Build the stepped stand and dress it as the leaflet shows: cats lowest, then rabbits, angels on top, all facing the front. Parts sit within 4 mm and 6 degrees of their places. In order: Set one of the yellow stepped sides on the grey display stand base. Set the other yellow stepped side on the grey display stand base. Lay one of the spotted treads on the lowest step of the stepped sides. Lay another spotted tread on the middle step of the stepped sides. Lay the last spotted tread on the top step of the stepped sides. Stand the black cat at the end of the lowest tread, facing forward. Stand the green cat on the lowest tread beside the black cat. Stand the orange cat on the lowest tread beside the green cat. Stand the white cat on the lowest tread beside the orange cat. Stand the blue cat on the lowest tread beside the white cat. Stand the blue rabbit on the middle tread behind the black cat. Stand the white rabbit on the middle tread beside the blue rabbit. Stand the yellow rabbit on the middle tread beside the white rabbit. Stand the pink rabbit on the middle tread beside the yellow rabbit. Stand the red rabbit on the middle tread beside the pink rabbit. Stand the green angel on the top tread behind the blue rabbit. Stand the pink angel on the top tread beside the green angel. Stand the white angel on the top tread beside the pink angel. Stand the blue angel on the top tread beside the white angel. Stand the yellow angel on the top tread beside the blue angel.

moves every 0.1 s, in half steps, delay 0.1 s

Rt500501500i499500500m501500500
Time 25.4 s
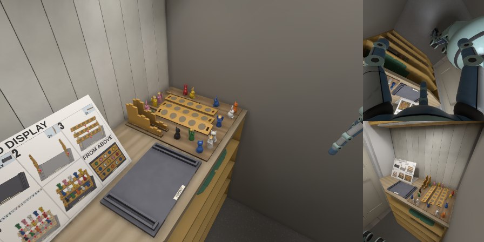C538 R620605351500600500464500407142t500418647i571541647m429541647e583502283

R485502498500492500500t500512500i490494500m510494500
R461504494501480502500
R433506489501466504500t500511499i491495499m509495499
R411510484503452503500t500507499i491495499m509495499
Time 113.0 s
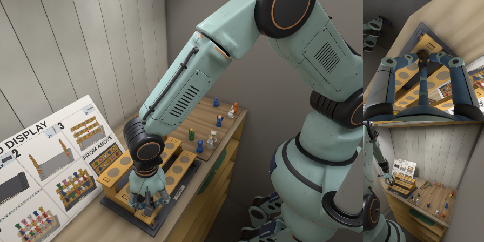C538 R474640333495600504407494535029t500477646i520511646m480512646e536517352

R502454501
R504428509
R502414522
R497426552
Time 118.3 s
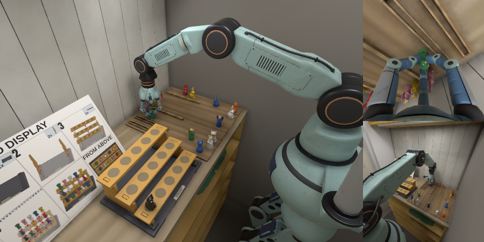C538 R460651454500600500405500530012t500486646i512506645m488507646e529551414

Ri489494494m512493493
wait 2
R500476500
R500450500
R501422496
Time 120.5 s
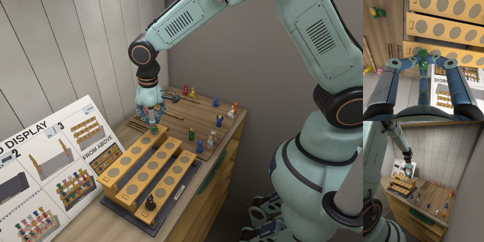C538 R473614385500600500428500430012t500486646i511507645m488507646e548505377

R519494394498452501500
R521498393498452499500
R520506397499454498500
R518528402500456500500i490494494m512492492
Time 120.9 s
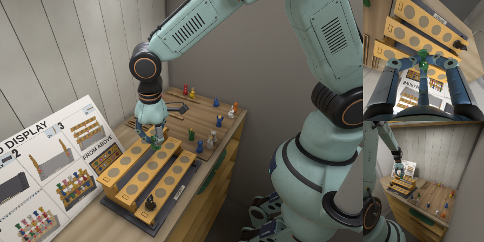C538 R477613365500600500454500411012t500486646i511507645m488507646e550503370

R515552415498462501500
R511576439498472499500
R506590461498482499500
R503578481500492500500
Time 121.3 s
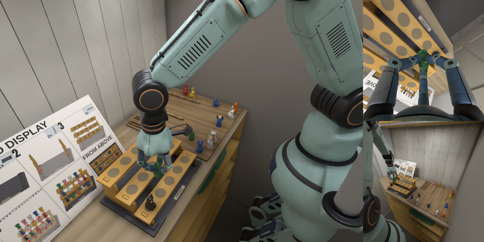C538 R480626346500600500482500402012t500486646i511506645m488507646e544508361

R503556495
R502530499
R501510502498500501500
hold
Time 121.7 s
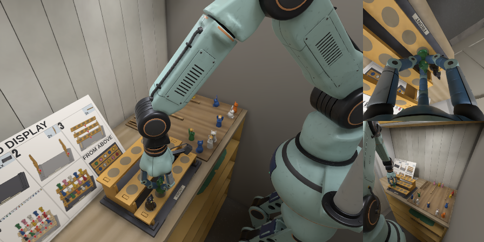C538 R481637344500600500484500401012t500486646i511506645m488507646e540512360

hold
R500502500503496503500
R500506500505492505500
R500508500505492505500
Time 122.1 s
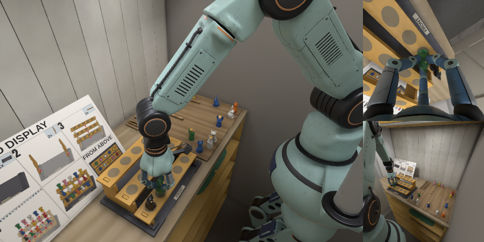C538 R480637344499600500485500401012t500486646i511506645m488507646e540512360

R502510499505492505500
R502514499505494505500
R502516499505496503500t500507496i493496496m509494495
R500512500t500503499i498498499m503498499
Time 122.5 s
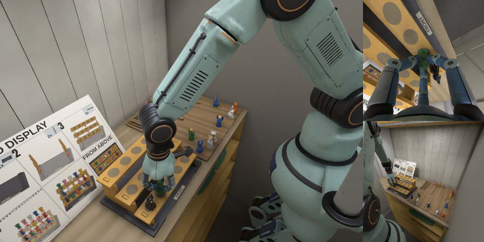C538 R481640344495600505491504401012t500486646i511506645m488507646e540512358

R500504500t500499500i501500500m499500500
Rt500497500i503502500m497502500
Rt500495500i504503500m496503500
Rt500493500i506504500m493504500
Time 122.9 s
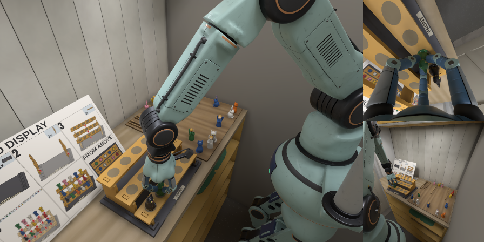C538 R481641344495600505492505400015t500484646i513507646m486508646e539513358

Rm495503501
Ri504502501
hold
Ri501501501
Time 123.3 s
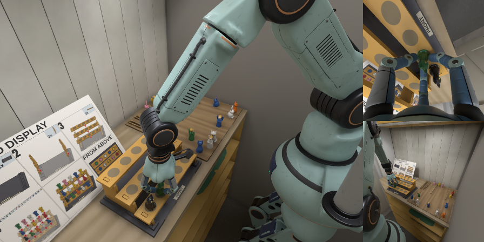C538 R481641344495600506491505400030t500477646i520511646m480511647e539513358

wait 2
R502476499
R503450497
R506424498
R512410505500502500500
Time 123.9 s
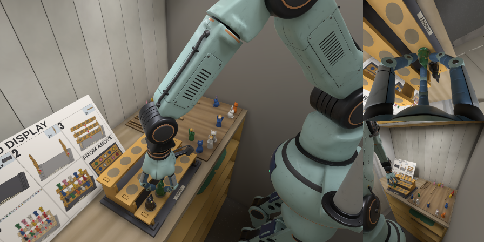C538 R481634344495600506492505400030t500477646i520511647m480511647e545507359

R527430532499508498500
R544460563499516498500i499499500m501499500
R553488583499520496500t500503499i495497498m505497498
R556502589499520496500t500499500i499500500m501500500
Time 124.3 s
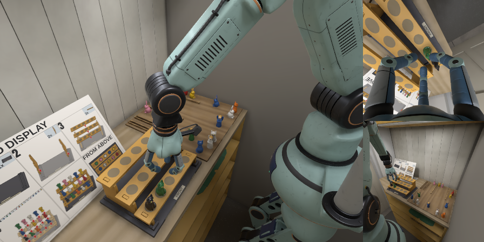C538 R488621353496600505483505401029t500477646i519511647m481511647e555499365

R557508590499522496500t500501500
R557508590501522496500t500500501i502501501m498501501
R557508590501522498500
R557508590501522498500
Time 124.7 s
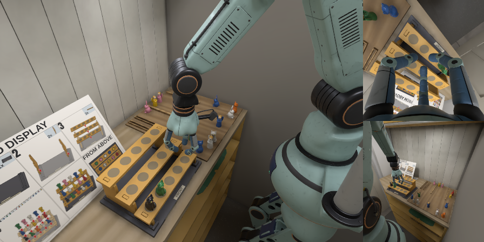C538 R501622373499600505468504405027t500478646i518511647m482511647e562495374

R556508589501522496500
R556508589501520496500
R556506589501520496500
R557506590501522496500
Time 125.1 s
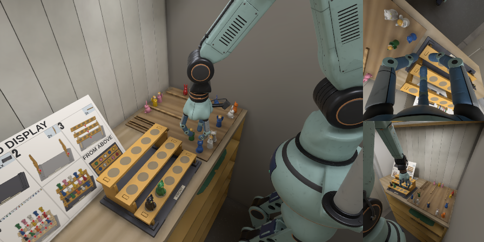C538 R512624390501600504455505411027t500478647i519511647m481511647e566493379

R555508589501522498500
R557508590503522497500
R557506590503520495500
R557508590503520495500
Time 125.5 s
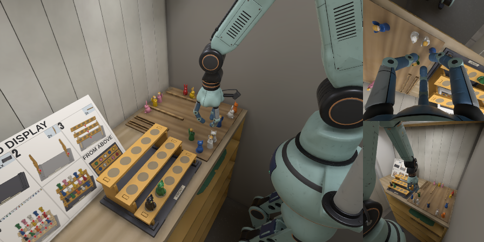C538 R525625409504600504441506419027t500478647i519511647m481511647e570493386

R555508591503522497500
R555508591503522497500
R555506589503520495500
R555508591503520495500
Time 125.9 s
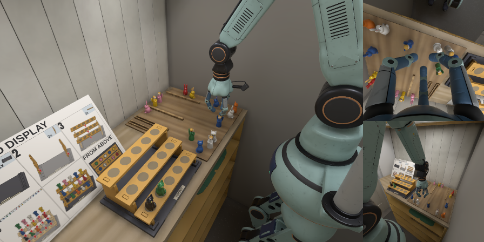C538 R537627429507600504429507430027t500478647i519511647m481511647e573494394

R555508591503522495500
R557508592503522495500
R555506591503522497500
R555508591505522497500
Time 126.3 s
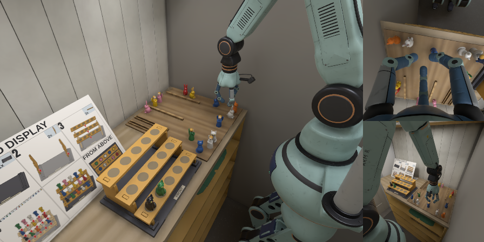C538 R550628448510599503419510442027t500478647i519511647m481511647e575496404

R552514588505520497500
R548524578503518497500
R532536550
R516542521501502498500
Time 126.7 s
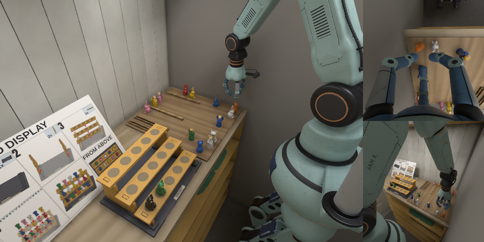C538 R563633468512599503411512457027t500478647i519511647m481511647e577503417

R505528503
R500510500502500499500
hold
hold
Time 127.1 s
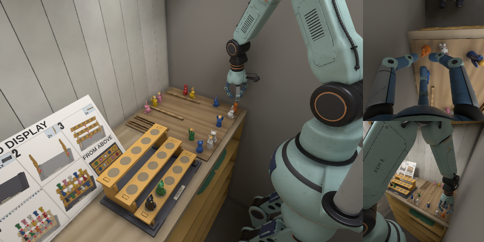C538 R564638469513599504411514457027t500478647i519511647m481511647e576505420

R499512496500502500500
R500526494
R503538495
R505542497
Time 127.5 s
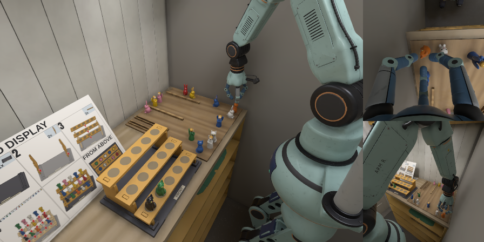C538 R564641469513599503410514458027t500478647i519511647m481511647e575507422

R504536499
R502524501
R502512501
hold
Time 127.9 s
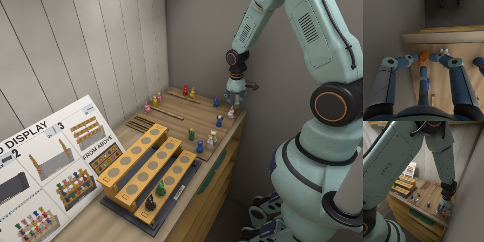C538 R565648469513599503410514458027t500478647i519511647m481511647e574511425

hold
Rt500505500i496497500m504497500
hold
Rt500505500i495497500m505497500
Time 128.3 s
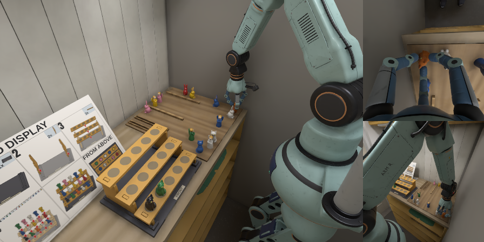C538 R565648468513599503410514458022t500482647i517509647m484509647e574510425

Rt500506500i495498500m505498500
Rt500502499i498499499m502499499
Rt500505497i493496496m507496496
Rt500509495i488493493m512493493
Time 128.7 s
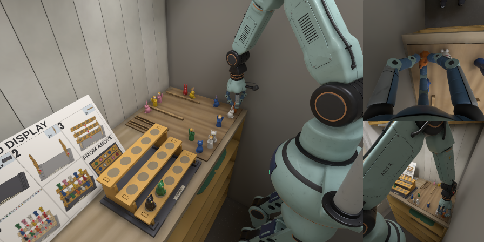C538 R565648468513599503410514458018t500483647i515508647m485509647e574510425

Rt500511495i486492492m514492492
hold
hold
R500476500t500510495
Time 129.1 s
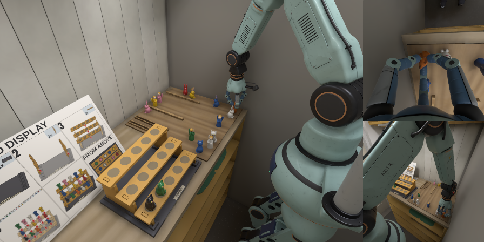C538 R565648468513599503410514458016t500484646i514508646m486508646e574510425

R499450498
R499424496500502500500
R496408493
R486404479500504500500
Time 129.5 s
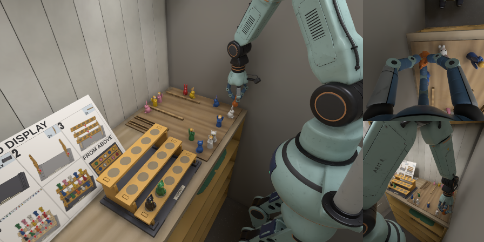C538 R565633468513599504410514458016t500484646i514508646m486508646e578502416

R473412462500508500500
R459436438500512500500
R449464425498514501500
R443488416498516501500
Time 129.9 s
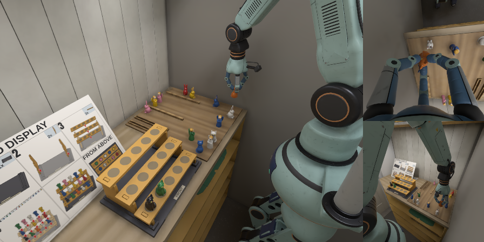C538 R558619458513599503408514464016t500484646i514508646m486508646e580495405

R440506414498518501500
R440514414498518501500
R440516414498518501500
R440516413499518502500
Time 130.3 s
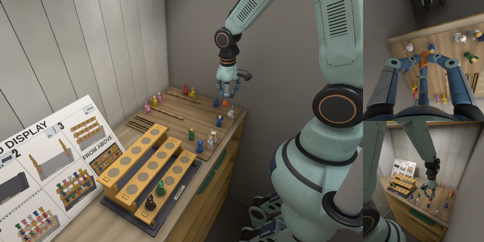C538 R543620437514599501403514478016t500484646i514508646m486508646e576493395

R440518413499518502500
R440516414499516502500
R440516413498516501500
R440516413498518501500
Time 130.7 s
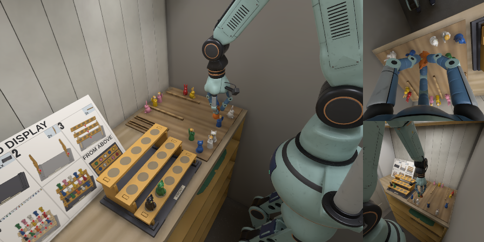C538 R532623420513599500401513489016t500484646i514508646m486508646e572493391

R440518414499518502500m513491493
R440518413499518502500
R440516413498518501500
R440516413498516501500
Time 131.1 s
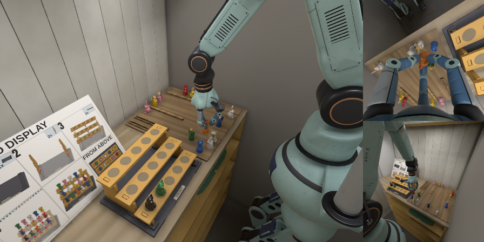C538 R517627399513599498401513504016t500484646i514508646m486508646e562497385

R438516413498516501500
R438516415498518501500
R440516413499518502500
R440516413499518502500
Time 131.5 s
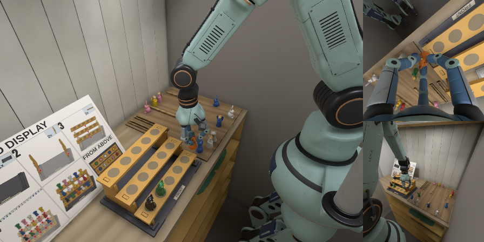C538 R504630380513599496402513516016t500484646i514508646m486508646e553501378

R440516414498516501500
R440518414498516501500
R441516418498516501500
R454512434498514501500
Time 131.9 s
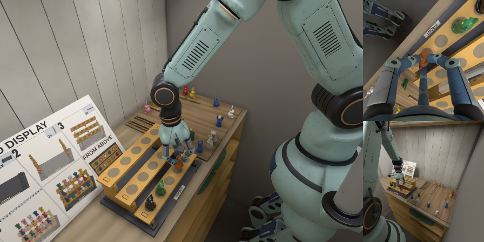C538 R493633364513599495405514527016t500484646i514508646m486508646e546506372

R467508453498510501500
R484504477
hold
R500500500
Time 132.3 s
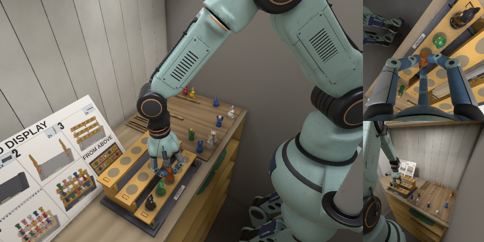C538 R487635355513599493406514532016t500484646i514508646m486508646e541511367

hold
hold
R502508499499502502500
R502516501499502504500
R502516501
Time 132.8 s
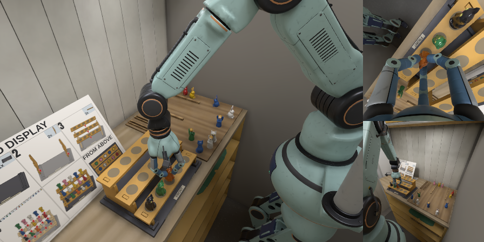C538 R487636355511599493407513533016t500484646i514508646m486508646e540511368

R500514500t500507497i490494495m510493495
Rt500502499i497498498m503498498
Rt500499500i501501500m499501500
R500502500t500497500i503502500m497502500
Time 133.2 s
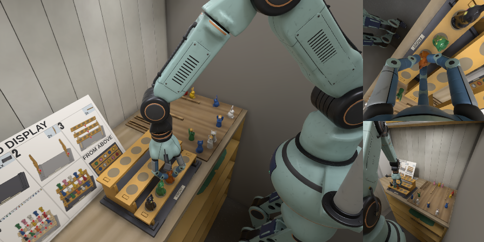C538 R487638355510599493406512533018t500483646i515508646m485508646e540511368

Rt500496500i504502500m497502500
Ri503502500
Rm498501500
Rt500499500
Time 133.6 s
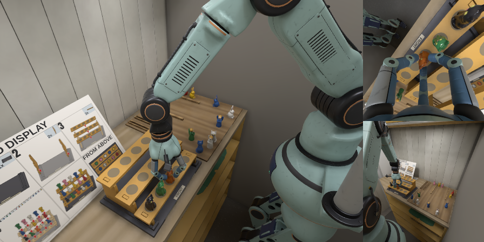C538 R487638355510599493406512533025t500480647i518510646m483510646e540512368

Rt500499500m499501500
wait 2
R499476502
R498448507
R503424518500504500500
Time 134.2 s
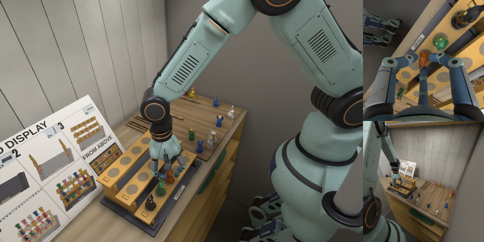C538 R487635356510599493406512533027t500478647i519511646m481511646e542509368

R511416532502508501500
R533440555504514501500
R555474574504518501500
R564500585505522503500
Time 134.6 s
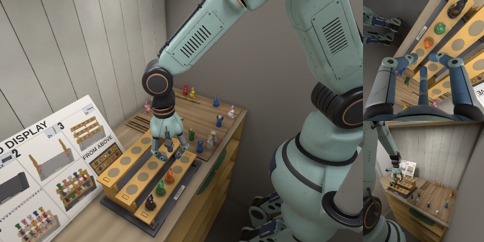C538 R490621363509599494408511539027t500478647i519511646m481511646e551502371

R566514586505522503500
R568520585505522503500
R568520584505522503500
R565518582505522503500
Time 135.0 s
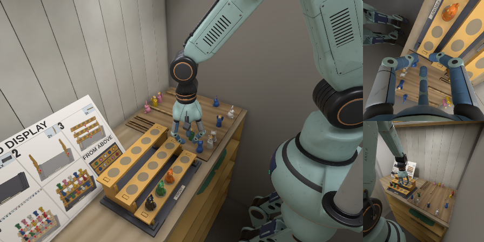C538 R506623384505600495417506555027t500478647i519511646m481511646e562495380

R566520584504522501500
R568520584507522502500
R568522584507522502500
R565526580505522503500
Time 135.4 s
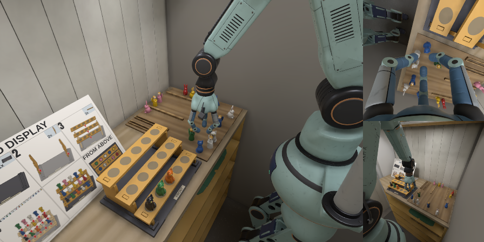C538 R519627400502600497426503567027t500478647i519511646m481511646e567494385

R557536574503520503500
R538544548502512501500
R516544523502506499500
R506528507502502499500
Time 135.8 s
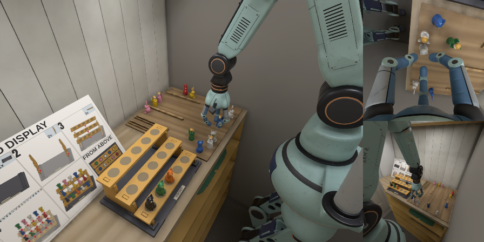C538 R531636415500600499436501577027t500478647i519511646m481511646e566497394

hold
R500500500
hold
hold
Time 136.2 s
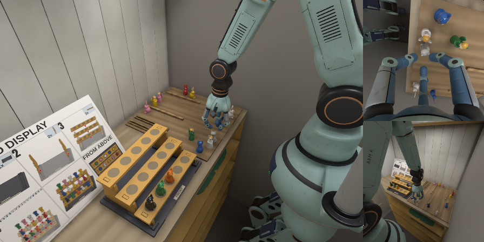C538 R532638415500600500436500577027t500478647i519511646m481511646e565497394

hold
R493522496500502500500
R488542493500504500500
R490546494
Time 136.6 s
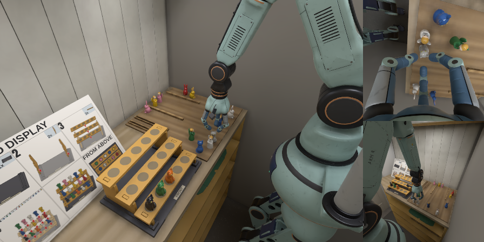C538 R530643415500600500438500578027t500478647i519511646m481511646e561500396

R498538499
R502522499
hold
R500500500
